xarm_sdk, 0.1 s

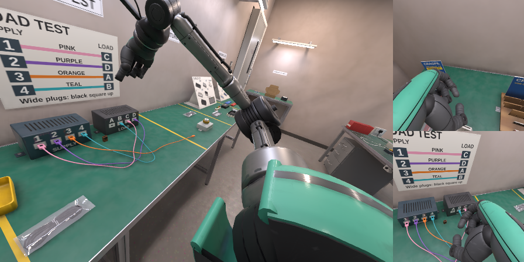R 551 -328 321, 26 33 -90, 78 -62 0, 5, tips 17 32 107, 18 61 108, 6 43 74, -10 40 66, -22 39 60. L 547 330 322, 26 -34 -91, -78 -63 1, 4, tips 17 -33 107, 18 -61 107, 6 -43 74, -10 -40 66, -22 -39 59. Base. Head -59 21. Camera 158 -78 423, 38 -81 -46, -83 -51 21
right.set_servo_cartesian([551.2, -327.6, 321.0, -180.0, -25.2, 51.6])
right.set_gripper_position(41)
right.move_thumb(17.5, 32.5, 106.9)
right.move_index(17.9, 61.2, 108.0)
right.move_middle(6.3, 43.0, 73.6)
right.move_ring(-10.3, 40.1, 65.7)
right.move_little(-21.5, 39.0, 59.6)
left.set_servo_cartesian([546.5, 330.4, 321.6, 179.6, -25.2, -51.1])
left.set_gripper_position(37)
left.move_thumb(17.5, -33.0, 106.6)
left.move_index(18.5, -61.3, 107.4)
left.move_middle(5.8, -43.2, 74.0)
left.move_ring(-10.3, -40.1, 65.9)
left.move_little(-21.7, -39.2, 59.4)
base.move(0.0, 0.0, 0.0)
head.move(-59.3, 20.6)

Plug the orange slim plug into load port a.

right.set_servo_cartesian([551.2, -329.1, 320.5, -179.9, -25.3, 51.6])
right.set_gripper_position(39)
right.move_thumb(17.7, 32.2, 106.7)
right.move_index(17.9, 60.9, 108.0)
right.move_middle(6.3, 43.1, 73.8)
right.move_ring(-10.3, 40.0, 65.6)
right.move_little(-21.1, 39.4, 59.1)
left.set_servo_cartesian([546.6, 329.1, 322.0, 179.6, -25.1, -51.1])
left.set_gripper_position(39)
left.move_thumb(17.3, -32.4, 106.6)
left.move_index(18.5, -61.0, 107.3)
left.move_middle(5.8, -43.3, 74.3)
left.move_ring(-10.4, -40.1, 65.5)
left.move_little(-21.2, -39.7, 58.7)
base.move(0.0, -30.3, 0.0)
